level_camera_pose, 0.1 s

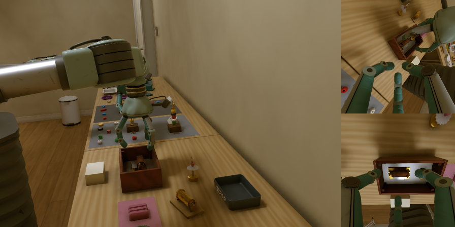R -116 350 911, 0 100 0, -35 0 -94, 84, tips 0 -50 147, 43 25 146, -43 25 146. L -160 295 1073, 12 74 -66, 14 -67 -73, 20, tips 0 18 147, 16 -9 146, -16 -9 147. Camera 453, -2 28 96, 100 6 0
R471588478500600500465500406084t500500500i500500500m500500500 L460574518512574434514433427020t500500500i500500500m500500500

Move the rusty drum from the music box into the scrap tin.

R472588478500600500466500406084 L460574518512574434514433427021
